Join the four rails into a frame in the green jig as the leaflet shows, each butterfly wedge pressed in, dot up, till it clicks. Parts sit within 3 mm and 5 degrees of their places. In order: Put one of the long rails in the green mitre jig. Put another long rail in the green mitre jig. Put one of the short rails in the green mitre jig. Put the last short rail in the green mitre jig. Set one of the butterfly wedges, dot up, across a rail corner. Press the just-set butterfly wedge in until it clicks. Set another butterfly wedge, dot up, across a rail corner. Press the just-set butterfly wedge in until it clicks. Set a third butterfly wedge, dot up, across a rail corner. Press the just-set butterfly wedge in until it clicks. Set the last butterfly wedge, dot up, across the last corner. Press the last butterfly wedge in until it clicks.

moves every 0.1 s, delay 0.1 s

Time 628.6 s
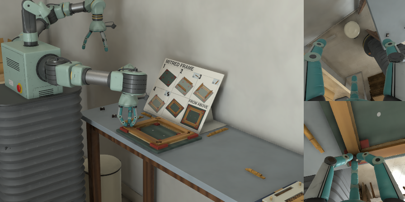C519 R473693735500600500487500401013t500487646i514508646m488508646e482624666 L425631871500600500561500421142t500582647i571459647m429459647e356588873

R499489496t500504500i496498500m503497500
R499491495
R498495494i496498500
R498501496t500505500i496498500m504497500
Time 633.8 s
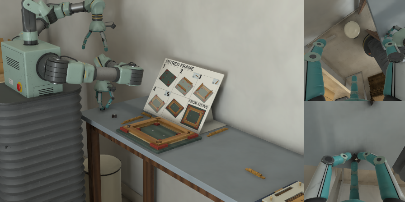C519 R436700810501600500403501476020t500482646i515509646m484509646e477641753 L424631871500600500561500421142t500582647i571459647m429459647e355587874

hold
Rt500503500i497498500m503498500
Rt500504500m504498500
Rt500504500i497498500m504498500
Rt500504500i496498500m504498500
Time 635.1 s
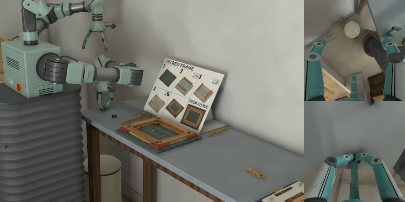C519 R436700810501600500403501476007t500489646i511506646m489506646e477641753 L424632871500600500561500421142t500582647i571459647m429459647e355587874

hold
hold
R500487498
R503475495
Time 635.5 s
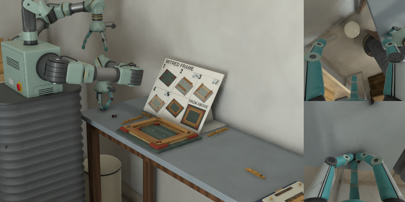C519 R436699810501600500403501476007t500489646i511506646m489506646e477641753 L424632871500600500561500421142t500582647i571459647m429459647e355587874

R518466483500501500500
R534468468500505501500
R551477453500513501500
R561487443500523501500
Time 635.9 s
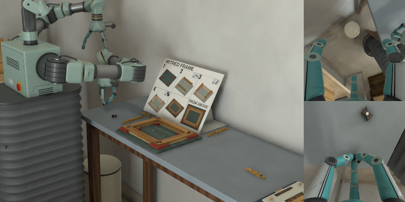C519 R445690803500600500402500481007t500489646i511506646m489506646e483634743 L424632871500600500561500421142t500582647i571459647m429459647e355587874

R566495438500532500500
R568498437500538500500
R567499437499542500500
R567498438499545500500
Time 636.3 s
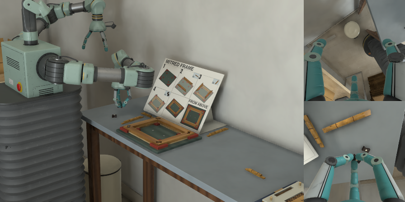C519 R467688783500600501402500520007t500489646i511506646m489506646e490634716 L425631871500600500561500421142t500582647i571459647m429459647e355587874

R567499437499548500500
R568499437500550500500
R568499437500550500500
R568499437500550500500
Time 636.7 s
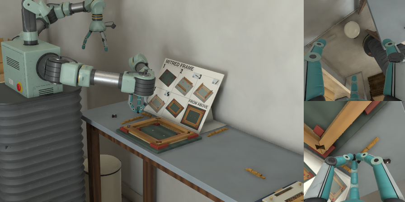C519 R489689762499600501427499568007t500489646i511506646m489506646e489635692 L425631871500600500561500421142t500582647i571459647m429459647e355587874

R567498438499549499500
R567499438499547499500
R567499438499545499500
R567499437500542500500
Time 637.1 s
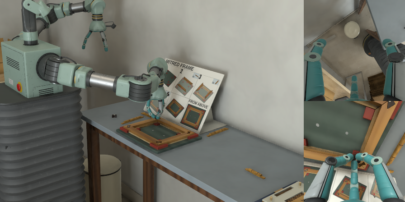C519 R509688745500600500467500594007t500489646i511506646m489506646e486634679 L425631871500600500561500421142t500582647i571459647m429459647e355587874

R567498437500537499500
R566498439500531499500
R559499445499521499500
R549501454
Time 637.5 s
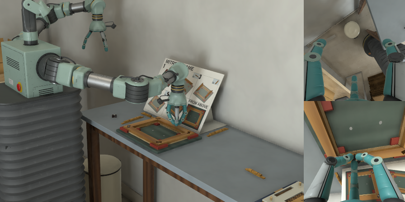C519 R531689725499600501508499600007t500489646i511506646m489506646e484633672 L425631871500600500561500421142t500582647i571459647m429459647e355587874

R532505469
R517508483
R506507494
hold
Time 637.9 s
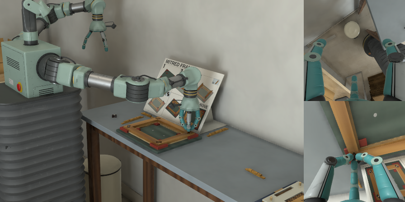C519 R542691714499600500514500599007t500489646i511506646m489506646e484632673 L425631871500600500561500421142t500582647i571459647m429459647e355587874

hold
hold
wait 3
R498497502
R497497502
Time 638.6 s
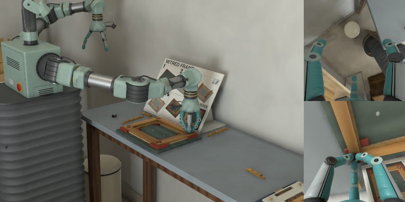C519 R542692714500600500514500599007t500489646i511506646m489506646e484633673 L425631871500600500561500421142t500582647i571459647m429459647e355587874

hold
hold
hold
R498500500500499500500
R498502499
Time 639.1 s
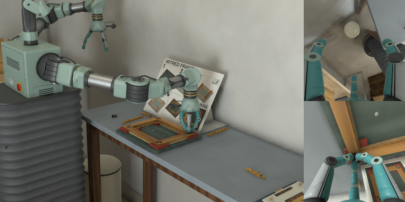C519 R542691715500600500514500599007t500489646i511506646m489506646e484633673 L425631871500600500561500421142t500582647i571459647m429459647e355587874

R498504499
R498504499501499500500
hold
hold
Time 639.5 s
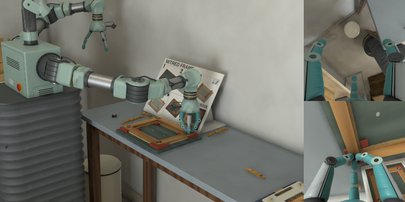C519 R542693714500600500513500599007t500489646i511506646m489506646e484633673 L425631871500600500561500421142t500582647i571459647m429459647e355587874

hold
hold
Rt500502499i497499499m503499499
Rt500501500i499500500m501500500
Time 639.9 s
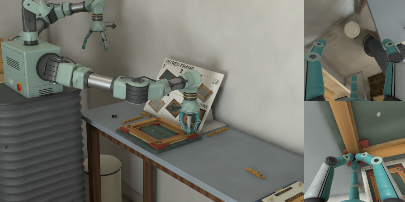C519 R542693714500600501512499599008t500489646i511506646m489506646e484634673 L425631871500600500561500421142t500582647i571459647m429459647e355587874

Rt500498500i501501500m499501500
R499497500t500497500i503501500m497501500
R499496500t500496500i504502500m496502500
R499494501t500497500
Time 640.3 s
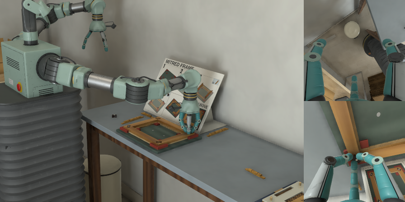C519 R542693714500600501512499599012t500486646i513507646m487507646e484634673 L425631871500600500561500421142t500582647i571459647m429459647e355587874

R498492502t500497500
R498489504t500504500i496498500m504498500
R499491505
R499495505
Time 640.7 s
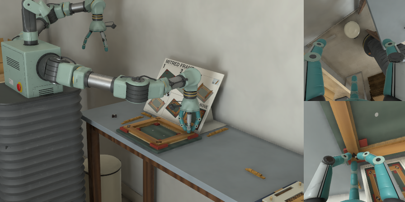C519 R542691715500600501512499599012t500487646i513507647m488507647e484633673 L425631871500600500561500421142t500582647i571459647m429459647e355587874

R499501504t500504500i495498500m505498500
R499505502t500504500i496498500m504498500
R499509501t500504500i496497500m504498500
R499510500t500504500i495497500m505497500
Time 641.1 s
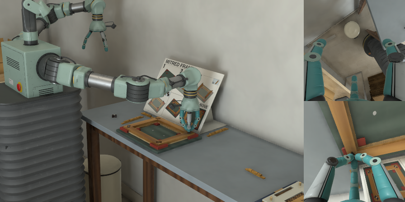C519 R542692716500600501512499599003t500491646i508505647m492505647e485633674 L425631871500600500561500421142t500582647i571459647m429459647e355587874

R498511500t500504500
R498511499t500503499i496498498m504498498
R498512499499500500500t500507497i491495495m509495495
Ri490495495
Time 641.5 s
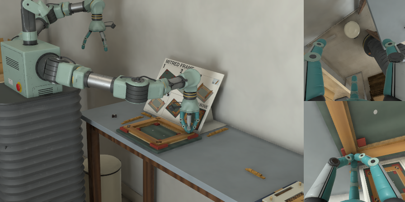C519 R542693716501600501512499599000t500492647i507504647m493504647e485634674 L424631871500600500561500421142t500582647i571459647m429459647e356587874

Rt500507497i491495495
R499511499
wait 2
R499498499
R496487501
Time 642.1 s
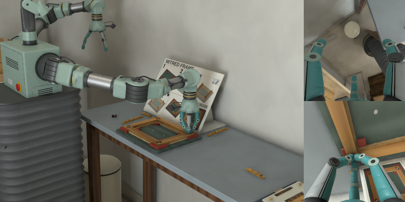C519 R542693716501600501512499599000t500493647i506503647m494503647e485634674 L424631871500600500561500421142t500582647i571459647m429459647e356587874

R479483514500498501500t500502498i496498497m504498497
R459482529500494500500t500495499i504502499m497502499
R440487543500483500500t500490500i509505500m491505500
R430492550500472500500t500491500
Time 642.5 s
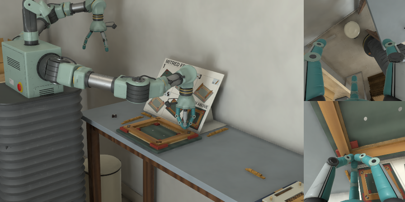C519 R535689722500600500508500600002t500490646i508504646m492504646e484633673 L425631871500600500561500421142t500582647i571459647m429459647e356587874

R427496553500461500500
R426498555500454500500i503502500m497502500
R425499555500449501500t500499500
R425499555500446501500
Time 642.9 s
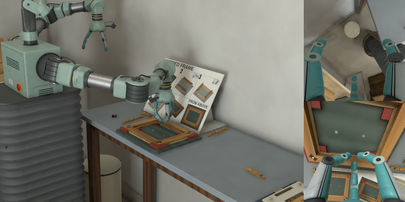C519 R512688739501600500466501594018t500483646i515508647m485508647e484633673 L425631871500600500561500421142t500582647i571459647m429459647e355587874

R425498555500445501500
R425499555500445501500
R426498555500446501500
R426499554500449500500
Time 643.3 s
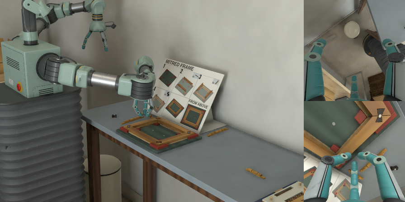C519 R488688757501600500418501557019t500482646i515509646m485509647e488634685 L425631871500600500561500421142t500582647i571459647m429459647e355587874

R426500554500453500500
R428502553501459500500
R437509546501471501500
R449516536
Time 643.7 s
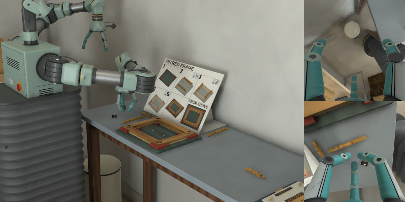C519 R462689777501600500400501505019t500482646i515509646m485509647e490635713 L425631871500600500561500421142t500582647i571459647m429459647e355587874

R467519522500494501500
R483518510
R494512503
hold
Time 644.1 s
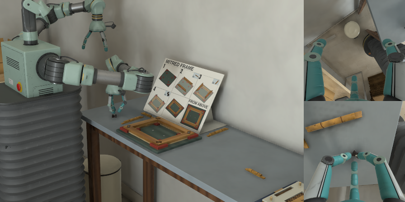C519 R454695783500600500400500499019t500482646i515509646m485509647e488639722 L425631871500600500561500421142t500582647i571459647m429459647e355587874

hold
hold
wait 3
R500499498
R501499498
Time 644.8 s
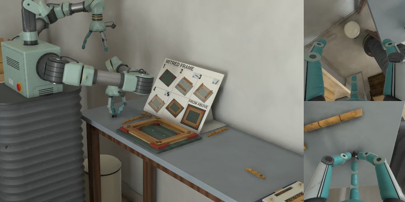C519 R454696783500600500400500499019t500482646i515509646m485509647e488641722 L425631871500600500561500421142t500582647i571459647m429459647e355587874

hold
hold
hold
R499503499
R499507499500499499500
